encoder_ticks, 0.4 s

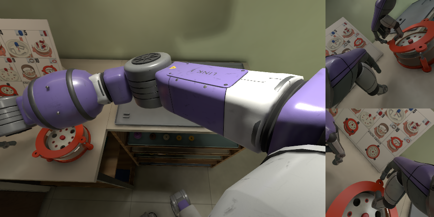R joints 85 -9 -88 70 26 -89 93, 506 155 67, -1 0 -100, 98 -21 -1, 20, tips 17 22 108, 18 69 109, 6 45 62, -10 43 56. L joints 81 64 -84 77 136 -40 -79, 516 299 57, 11 -18 -98, -52 83 -21, 22, tips 15 -21 124, 15 -72 125, 6 -43 74, -10 -40 66. Torso joints 463. Base. Head -29 60. Camera 130 -33 533, 44 -25 -86, -49 -87 0
3015,1946,1047,2849,2344,1041,3106,20,17,22,108,18,69,109,6,45,62,-10,43,56,2969,2781,1094,2926,3595,1593,1146,22,15,-21,124,15,-72,125,6,-43,74,-10,-40,66,463,0,0,2048,1716,2726

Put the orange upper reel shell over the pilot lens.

3013,1944,1048,2847,2342,1043,3106,5,18,36,102,20,54,102,6,45,62,-10,43,56,2969,2782,1094,2926,3595,1593,1146,21,15,-21,124,15,-72,125,6,-43,74,-10,-40,66,463,0,0,2048,1715,2726
